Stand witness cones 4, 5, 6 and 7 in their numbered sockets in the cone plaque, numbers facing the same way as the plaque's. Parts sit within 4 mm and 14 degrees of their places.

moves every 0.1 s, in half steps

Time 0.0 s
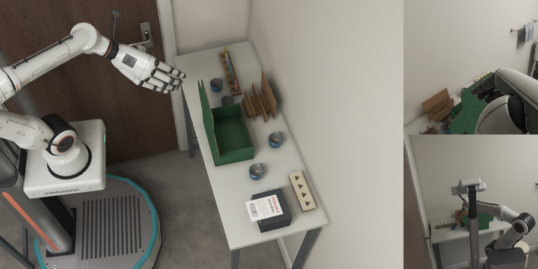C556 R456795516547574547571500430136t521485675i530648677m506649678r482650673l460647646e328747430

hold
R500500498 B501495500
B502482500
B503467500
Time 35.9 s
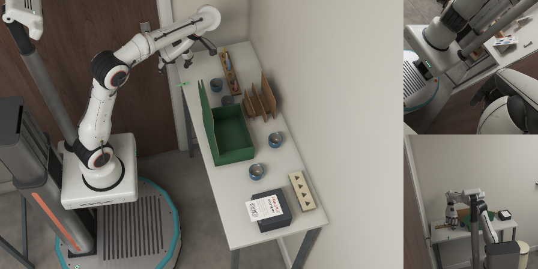C556 R458840548492597521405500467050t521517677i521615678m509562605r486557594l469556584e415768486

B472449501
B473450501
B475456500
B480465500
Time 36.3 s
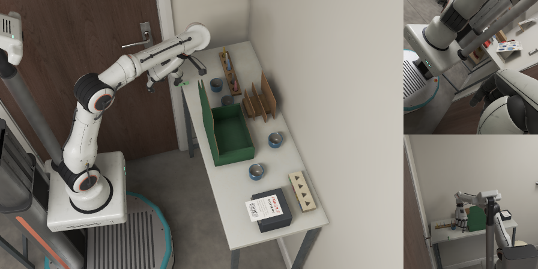C556 R449840527493597521405500467050t521517677i521615678m509562605r486557594l469556584e406769464

B487475500
B494488500
hold
hold
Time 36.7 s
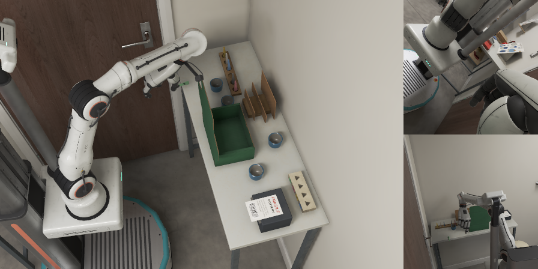C556 R448840522492597521405500467050t521517677i521615678m509562605r486557594l469556584e403768457

hold
hold
hold
Rt500498500i500503500
Rt500489501i499513501
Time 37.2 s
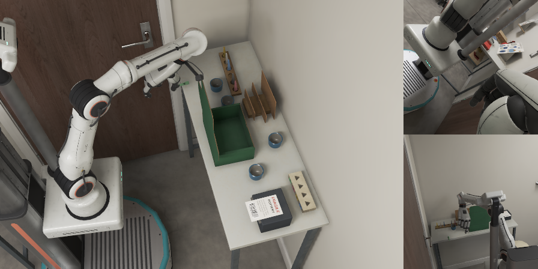C556 R448840522492597521406500467051t521517677i521616678m509562605r486557594l469556584e404769457

Rt500477501i500520501
Rt501474499i501527497
Rt501479497i501519496
Ri500511497
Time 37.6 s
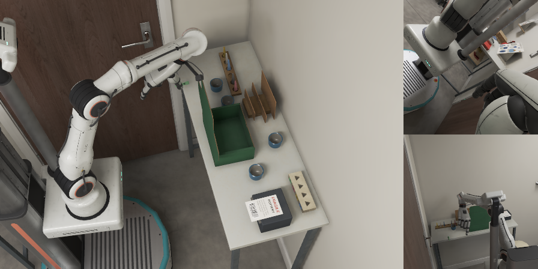C556 R448840522492597521406500467093t522489676i522645677m509562605r486557594l469556584e404769457

Rt500495499
hold
hold
hold
hold
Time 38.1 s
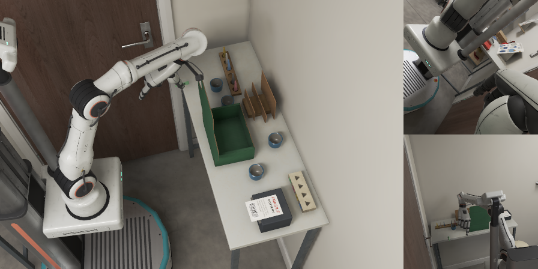C556 R448840522492597521406500467099t522484675i521648676m509562605r486557594l469556584e404769457

hold
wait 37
R497498497501494496500t500502500i500490502
R495500497504486493500t500507501i500485502
R492500498505476489500t500512501i500483501
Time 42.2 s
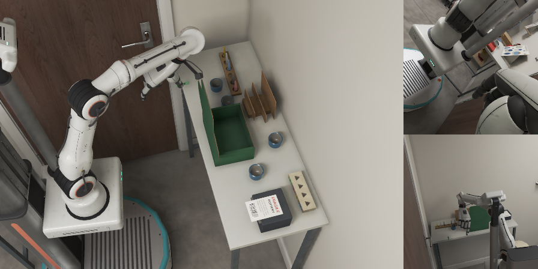C556 R447841522494597523408504461088t522489676i521636678m509562605r486557594l469556584e402768457

R492500498506466485500t500515501i500486500
R488502497506456483500t499513500i500487500
R487504495506446485500t499512500i500486500
R489508493507438489500t500512500i500487497
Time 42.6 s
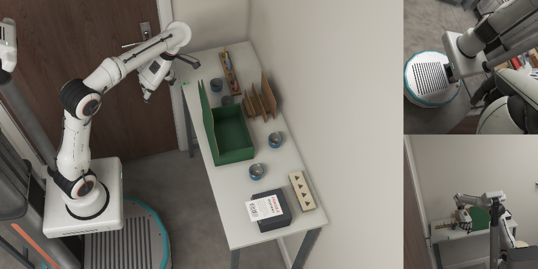C556 R445841522496596526429516431062t521507677i521617678m509562605r486557594l469556584e397766456

R492512492506430491500t500512500i500487489
R492514492503428497500t500511500i501488481
R492516492500428500500t500509496i502489483
R496516491500428502500t500510490i502490490
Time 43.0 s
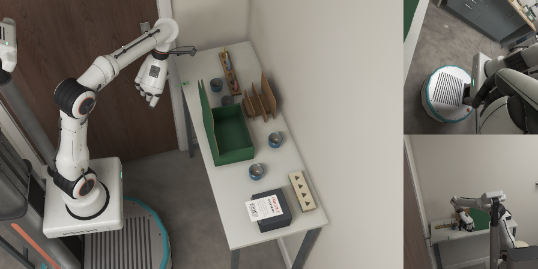C556 R443845521484596524475520405039t522521674i523600658m509562605r486557594l469556584e393765456

R499516489497428503500t501510482i502490497
R502516490493428504500t501507486i501495500
R504516493490428506500t502508488i501495500
R508516494488428505500t502511494i500496500
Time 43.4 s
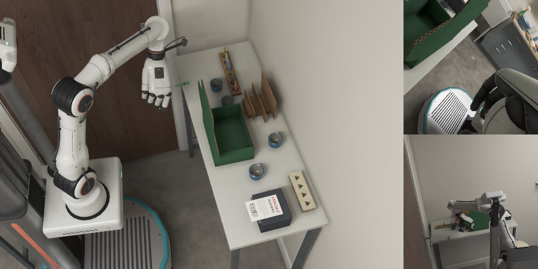C556 R443848518471595507528515405023t523533656i525592656m509562605r486557594l469556584e391765458

R510514494488430505500t501510497
R511512497486430505500t501507499
R513512499484430506500
R512512503482432506500
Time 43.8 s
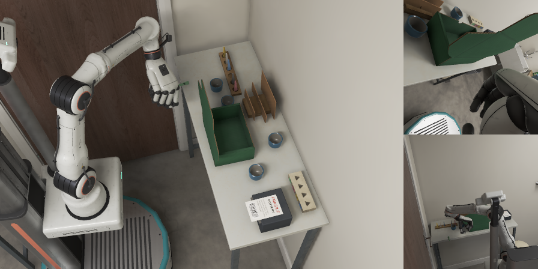C556 R446851517469593479573509432013t525542654i525590656m509562605r486557594l469556584e390766460

R515510506482432506500t500502500
R516508508482432506500
R516510510480432505500t500499500
R515510514478432505500t500502499i501495499m500500499r500501499l501500499
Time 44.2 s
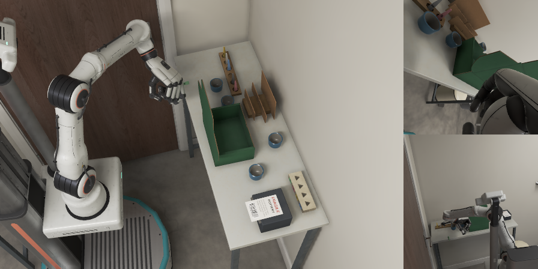C556 R450853518482585451597506476012t525543654i525590656m509562605r486557593l469556584e388766461

R515510516476432506500t500501500i500499500m499500501r500501500l501500501
R514510520476434506500t500504499i500497499m499500500r500500499l501500500
R511510521476434506500t500500501i500502501m500500501r500500501l500500501
R510510525474434506500
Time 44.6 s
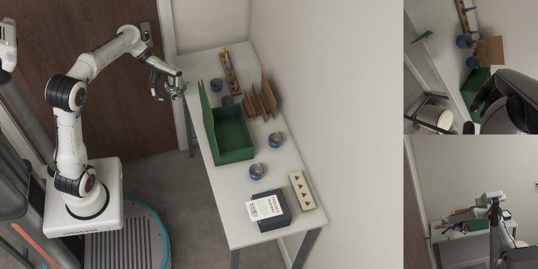C556 R455855521508572431596512524008t525545654i525588656m509561605r486557593l470556584e385766462

R510510527474434506500
R507512529471434507500
R505514530471436507500
R500516531471436507500
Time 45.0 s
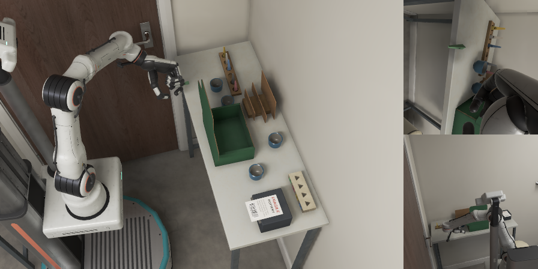C556 R458857528540556428573528562010t525544655i525589657m509562605r486557594l470556585e383765462

R498516531469436507500
R496516532467436506500
R496518532466438506500
R492520531466438506500
